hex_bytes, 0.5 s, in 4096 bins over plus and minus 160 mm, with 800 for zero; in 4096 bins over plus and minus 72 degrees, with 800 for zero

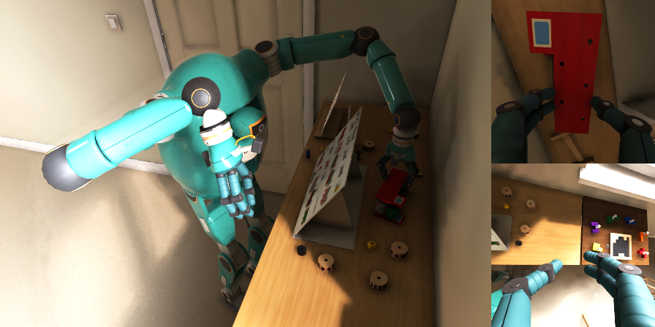R -55 506 499, 26 90 -34, -26 -27 -93, 31, tips 0 -25 145, 12 24 146, -12 24 147. L 412 819 874, -1 100 -3, -80 2 61, 50, tips 0 34 145, 12 -33 146, -12 -33 146. Base. Camera 907, -7 62 78, 99 11 0

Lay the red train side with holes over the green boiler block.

800800800800800800C078008008008008008008008008008007A78388037FC802B87800800800800800800800800800800800800
